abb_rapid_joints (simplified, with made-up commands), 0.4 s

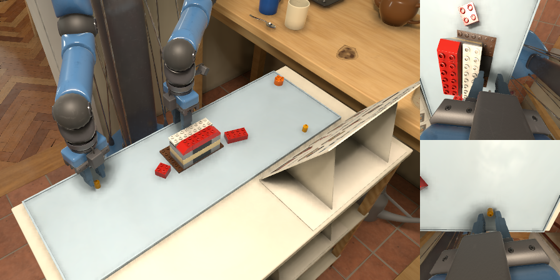R joints 28 -5 100 0 -95 -40, 370 -368 53, 0 0 -100, 21 -98 0, 25. L joints -47 12 86 0 -98 -43, 373 -96 83, 0 0 -100, -100 0 0, 29. Torso joints 784. Base. Camera 974 -502 804, -51 44 -74, 63 78 3
T_ROB_R: MoveAbsJ [27.6,-4.7,99.9,-0.2,-95.1,-39.6], v10, fine, tool0;
T_ROB_R: g_MoveTo 25.3;
T_ROB_L: MoveAbsJ [-46.8,11.5,86.1,0.0,-97.8,-43.4], v10, fine, tool0;
T_ROB_L: g_MoveTo 28.6;
Set_torso [784.3];
Set_base [0.0,0.0,0.0];

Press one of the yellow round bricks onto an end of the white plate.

T_ROB_R: MoveAbsJ [27.6,-4.7,100.0,-0.2,-95.1,-39.6], v10, fine, tool0;
T_ROB_L: MoveAbsJ [-46.2,12.1,85.2,0.0,-97.5,-43.9], v20, fine, tool0;
Set_base [-0.1,0.0,0.0];
